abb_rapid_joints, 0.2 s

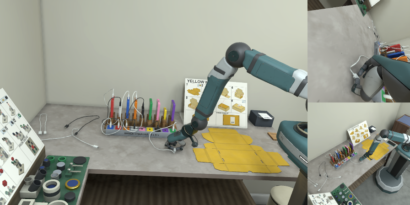R joints 45 67 100 -25 -36, 449 -402 2, -17 -33 -93, 95 -29 -8, 2, tips 18 35 107, 18 59 107, 7 44 74. Torso joints 767. Base. Camera 695 742 707, -9 -93 -37, -99 6 10
MoveAbsJ [45.2,67.1,99.8,-25.1,-36.2], vmax, fine, tool0;
g_MoveTo 2.0;
Set_thumb [18.1,34.7,106.9];
Set_index [18.2,59.5,107.4];
Set_middle [6.6,43.9,74.1];
Set_torso [767.3];
Set_base [0.0,0.0,0.0];

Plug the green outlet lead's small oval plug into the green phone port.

MoveAbsJ [45.2,68.1,101.2,-30.4,-34.8], vmax, fine, tool0;
g_MoveTo 2.1;
Set_thumb [17.1,34.7,105.9];
Set_index [18.1,59.6,107.3];
Set_middle [6.5,43.3,74.0];
Set_base [0.1,0.0,0.0];
